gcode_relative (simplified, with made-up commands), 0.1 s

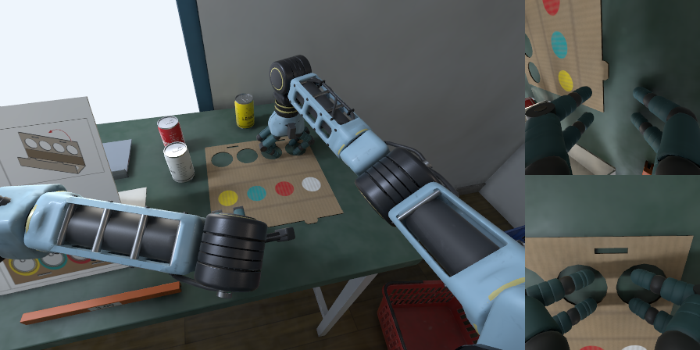R 621 -179 -6, 0 0 -100, 0 -100 0, 35, tips 19 -25 110, 19 26 110, -19 26 110, -19 -26 110. L 367 -10 32, 50 0 -86, -86 -1 -50, 48, tips 19 32 131, 19 -32 131, -19 -32 131, -19 32 131. Base. Head -12 48. Camera 131 -17 472, 66 -14 -74, -21 -98 0

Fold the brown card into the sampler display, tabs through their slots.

T1 G91 G1 X0.0 Y0.0 Z0.0 A0.0 B0.0 C0.0 S35.5
T1 M100 (thumb) 0.0 1.6 -0.8
T1 M100 (index) 0.0 -1.6 0.0
T1 M100 (middle) 0.0 -1.5 0.0
T1 M100 (ring) 0.0 1.6 0.0
T2 G91 G1 X0.0 Y0.0 Z0.0 A0.0 B0.0 C0.0 S48.1
